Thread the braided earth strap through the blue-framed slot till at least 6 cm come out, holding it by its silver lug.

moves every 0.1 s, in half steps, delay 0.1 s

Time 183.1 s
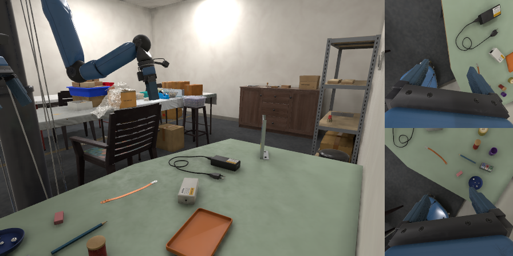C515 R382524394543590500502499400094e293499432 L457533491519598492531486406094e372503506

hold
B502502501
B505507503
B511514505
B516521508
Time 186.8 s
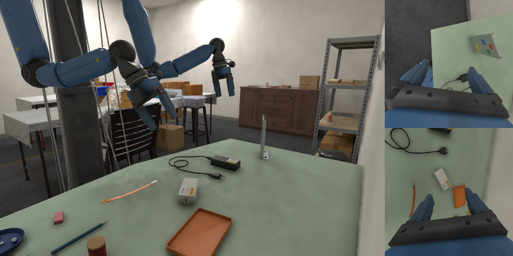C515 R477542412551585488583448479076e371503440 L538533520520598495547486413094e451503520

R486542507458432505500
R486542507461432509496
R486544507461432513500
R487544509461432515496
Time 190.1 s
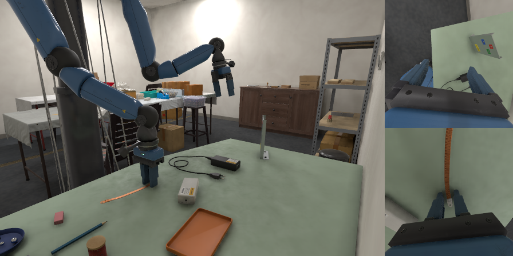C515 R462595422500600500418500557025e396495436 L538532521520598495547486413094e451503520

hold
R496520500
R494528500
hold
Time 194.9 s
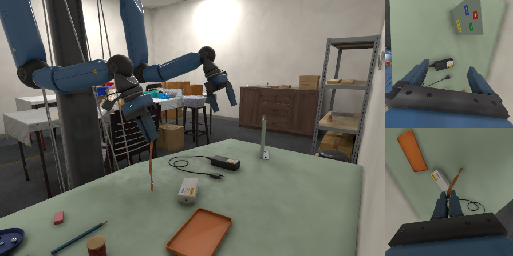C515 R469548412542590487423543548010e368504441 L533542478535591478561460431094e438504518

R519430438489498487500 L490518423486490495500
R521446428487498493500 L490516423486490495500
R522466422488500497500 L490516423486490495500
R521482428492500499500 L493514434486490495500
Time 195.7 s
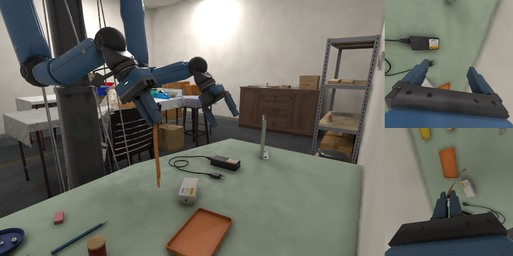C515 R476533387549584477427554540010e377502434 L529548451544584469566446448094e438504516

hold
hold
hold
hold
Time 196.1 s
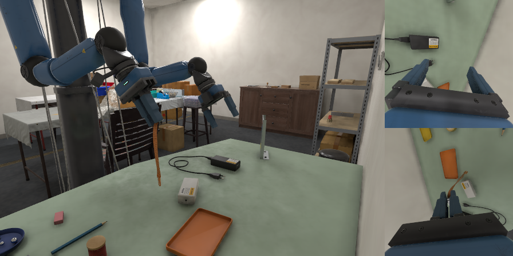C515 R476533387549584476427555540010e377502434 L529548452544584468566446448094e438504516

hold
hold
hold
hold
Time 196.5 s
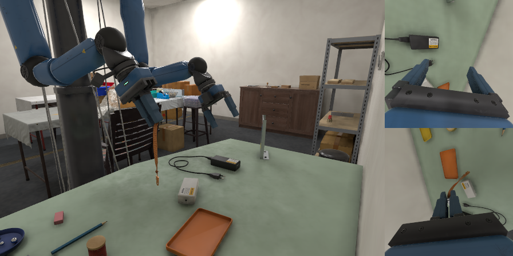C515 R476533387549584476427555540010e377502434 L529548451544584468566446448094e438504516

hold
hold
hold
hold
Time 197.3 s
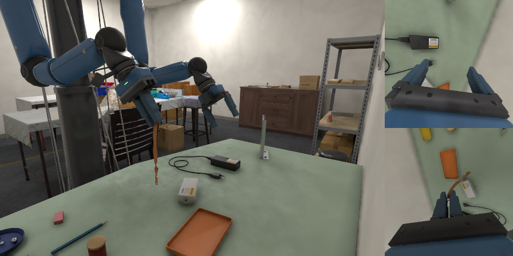C515 R477533387550584477427555540010e378502436 L530548452544584469566446448094e440504518

B499522500
B498528500
B497534500
B497538500
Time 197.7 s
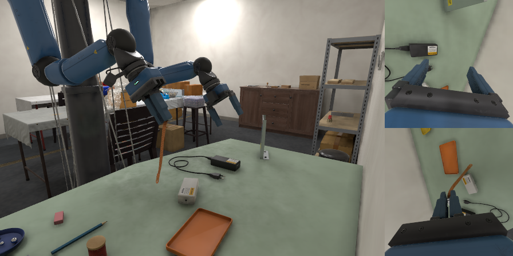C515 R484533395549584476427555540010e386502445 L537548460544584469566446448094e448504527

B498542500
B497545500
B497549500
B497552500
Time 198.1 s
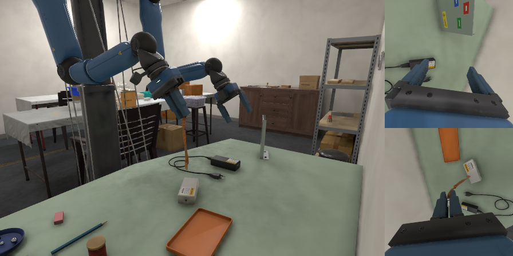C515 R497533410549584476427555540010e399502460 L550548474544584469566446448094e461504542

B497554500
B496556500
B496557500
B496556500
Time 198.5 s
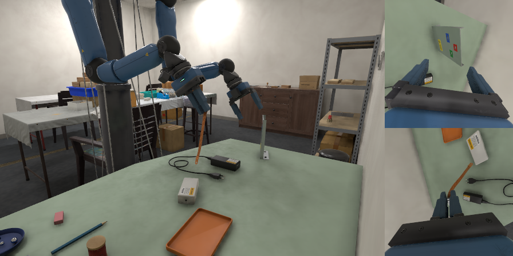C515 R513533428549584476427555540010e416502478 L566548493544584468566446448094e477504560

B496555500
B497554500
B497552500
B497549500
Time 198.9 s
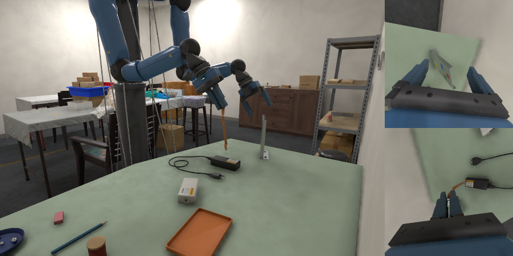C515 R529533446549584476427555540010e432502496 L582548511544584468566446448094e493504578

B497546500
B497542500
B497537500
B498533500
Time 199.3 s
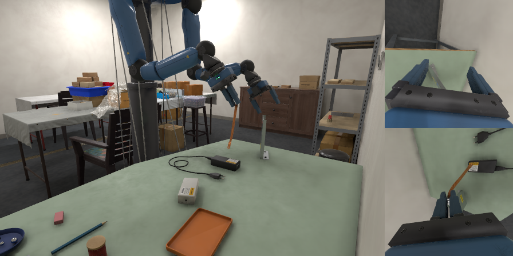C515 R543533461549584476427555540010e444502510 L596548526544584468566446448094e506504592

B499527500
B499522500
B499516500
B499510500
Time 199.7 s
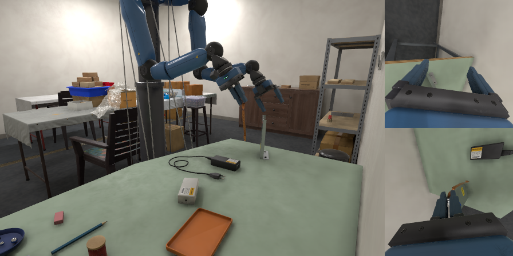C515 R550533470549584476427555540010e451502517 L603548534544584468566446448094e513504599

hold
B500503497
B500506494
B499510490
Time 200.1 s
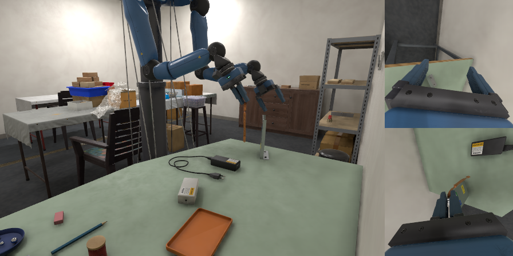C515 R551533470549584476427555541010e452502519 L604548535544584468565446447094e514504600

B498514486
B498518482
B498522478
B498526474
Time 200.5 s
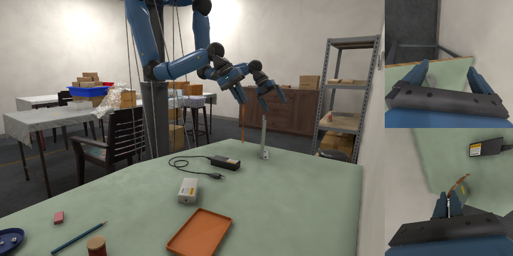C515 R550533471548584474429555544010e454502525 L607548533543584466563446444094e520504603

B498530470
B498533466
B498536463
B497540461
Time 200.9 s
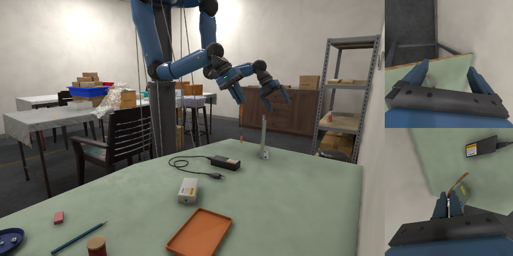C515 R548533473545584469434555551010e458502536 L610548529539584462557446438094e532504607

B497543458
B497545454
B498547452
B497550450
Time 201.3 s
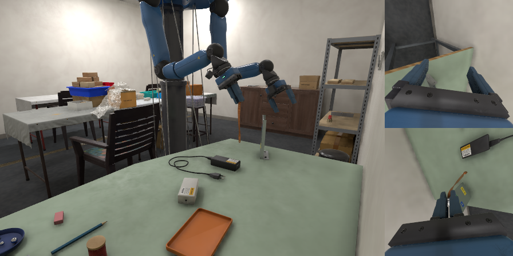C515 R546533476541584463441555559010e466502551 L616548523534584457548446431094e549504611

B497552448
B497554446
B498555445
B497556444
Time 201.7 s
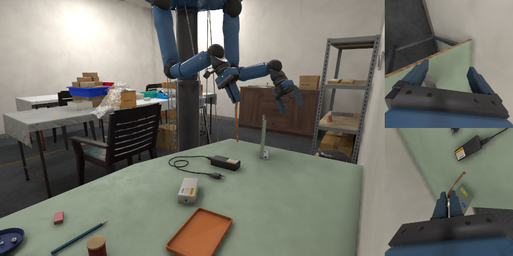C515 R545533478535584458450555567010e474502563 L620548515527584453538446425094e564504612

B497556443
B497557442
B498557443
B497557443
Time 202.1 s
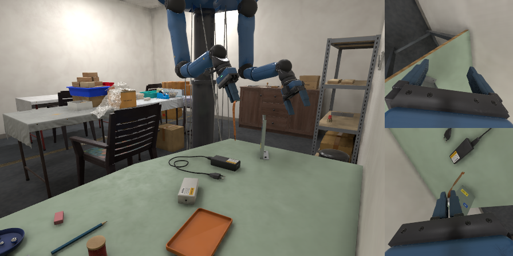C515 R543533483526584452464555576010e492502581 L624548504518584449523446419094e591504609

B497557443
B497556444
B498554445
B497553446
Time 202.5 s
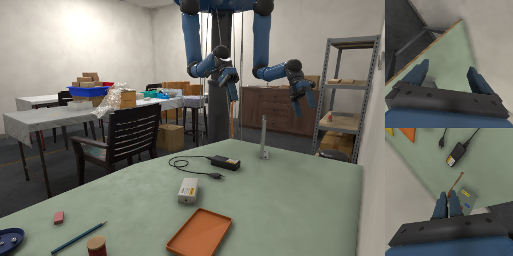C515 R543533487518584448478555581010e510502592 L626548494508584446508446416094e611504603

B497552448
B497550450
B497547453
B497545455
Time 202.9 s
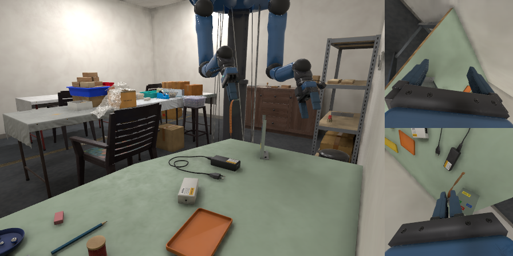C515 R543533490510584446489555583010e522502598 L626548485501584446497446416094e625504597

B497543457
B498540460
B498536463
B498533467
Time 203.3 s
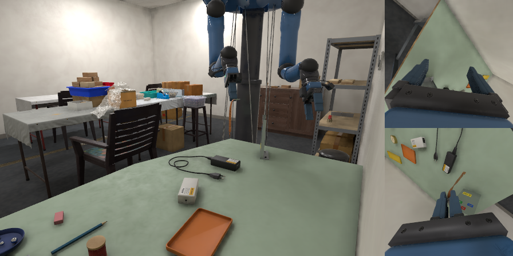C515 R543533493502584445501555584010e540502604 L625548477493584446484446418094e641504586

B497529471
B498526474
B498522477
B498518482
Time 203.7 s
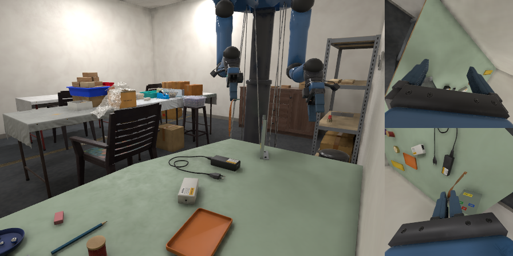C515 R544533495498584445508555583010e548502605 L624548472488584447478446419094e648504581

B499514486
B500510490
B499506494
hold
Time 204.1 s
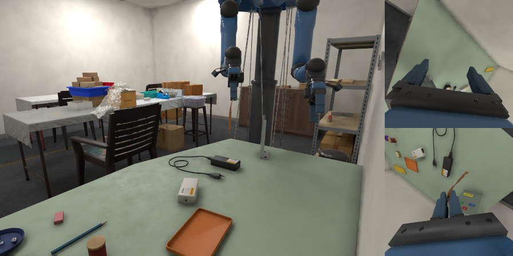C515 R544533496495584445512555583010e553502606 L623548469486584448474446420094e652504577

hold
hold
hold
hold
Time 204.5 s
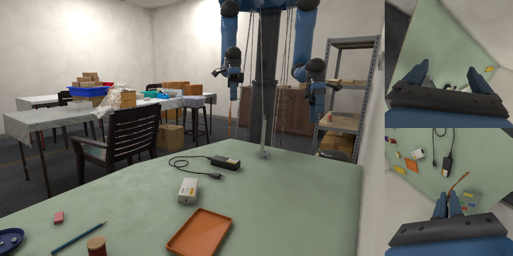C515 R544533496495584445512555583010e554502606 L623548469486584447474446420094e652504577

hold
hold
hold
hold
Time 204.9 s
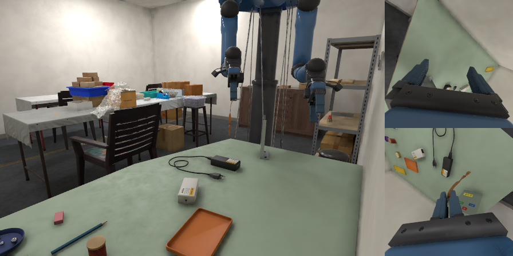C515 R544533496495584445512555583010e554502606 L623548469486584448474446420094e652504577

R508516495501500492500 L481504511509506513500
R519534489503502484500 L460510523520512527500
R527552482504502476500 L442516530531516540500
R535564479506500469500 L429520539538520549500
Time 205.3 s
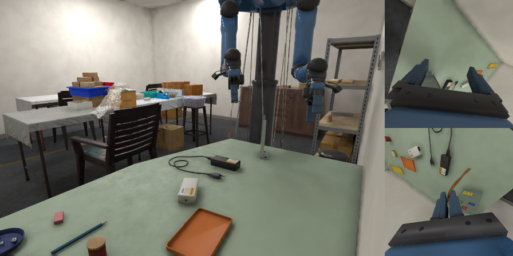C515 R547538495502585447517552583010e553501604 L617549473472586458476451416094e652504574

R536568477508502467500 L423516544542522553500
R535566479508502469500 L425514546544524551500
R527552484506502475500 L441508537535520541500
R519538489505502482500 L460504527526514530500
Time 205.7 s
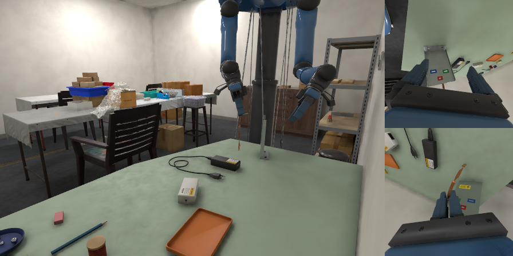C515 R554553490521585451529542586010e552499597 L601553482436577491477470408094e651503565

R512520495503500490500 L477500518515508517500
R506508500 L491500509507504508500
R502502500500500498500
hold
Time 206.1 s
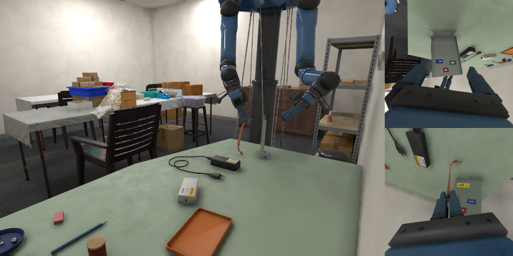C515 R556557488526584453532539586010e552498595 L597554485428569502475476406094e651502562

hold
hold
hold
hold
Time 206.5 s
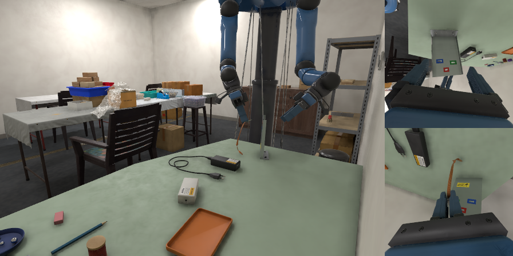C515 R557557488527584452533538586010e552498595 L597554485428569502475477406094e651502562

R504504506506500504500 L496502502502500500494
R509508511515500509500 L492506505504500498484
R515514517523500514500 L488508507506500496500
R517518519527500516500 L489512509508500493474
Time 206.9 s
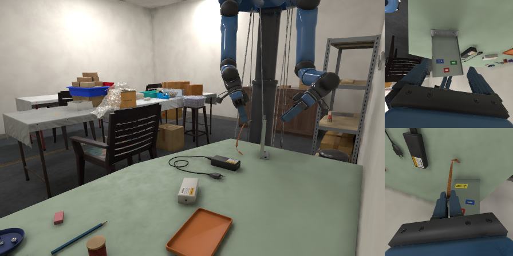C515 R558558490523588459531533589010e553497592 L596555485429570503475479406094e650502561

R517518519529500516500 L489512509508500493500
R518518521531500516500 L487512509508500493473
R518518523531500518500 L487512511508500493500
R518516523529498518500 L487512511508500493490
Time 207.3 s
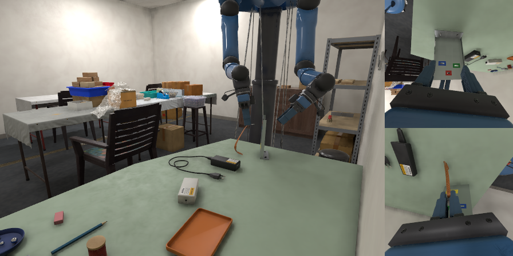C515 R562563494512597480528516595010e556493584 L593557487432573508474486405057e649501560

R519514519527498516500 L487512511506500494500
R521512514523500512500 L487512509506500494490
R523506506515500507500 L487512509508500495500
R522502498504500504500 L487512509508500495489
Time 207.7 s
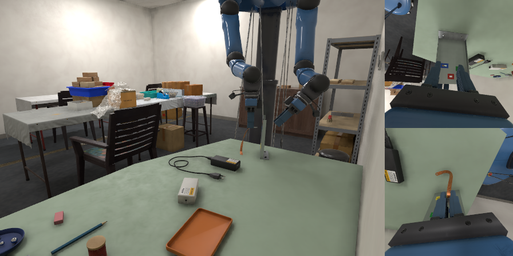C515 R566566498501600499527501596010e560487575 L590560490436576511473492404037e647501559

R520500497 L487512511508500493500
R516500499 L487510511508500493495
R510498497 L491508509506500496500
R508498497 L492506505504500496500
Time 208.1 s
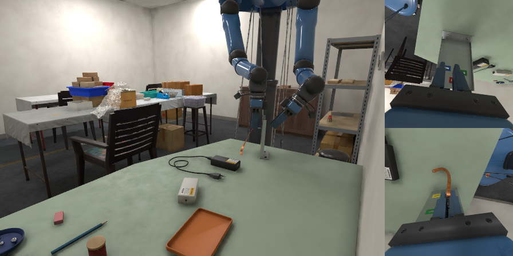C515 R570566497500600500527500596010e562486574 L587563492439578516473498404021e646500557

L496504504
hold
L500500500
hold
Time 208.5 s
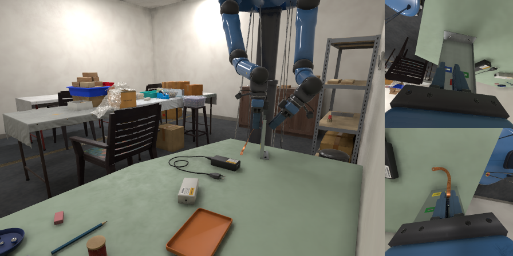C515 R571566497500600499527501596010e562486574 L586564492440579517473500404021e645500557

hold
R502500500 L496504502
R506500500 L492510503
R510500497 L488516505
R512500497 L486518505
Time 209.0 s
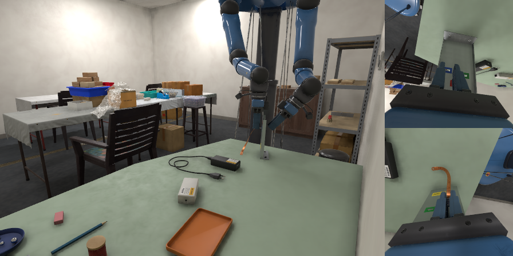C515 R572566497500600499527501596010e563486573 L585565493440579517473500404021e645500556

R510500497 L484514505
R508500497 L484508503
L486504503
L490502503
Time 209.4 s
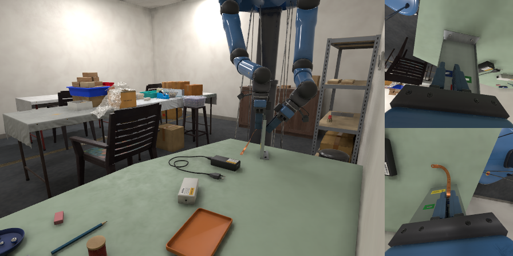C515 R574566496500600499527501596010e564485572 L582568494440579517473500404021e644500556

hold
hold
L500500502500500500479
hold
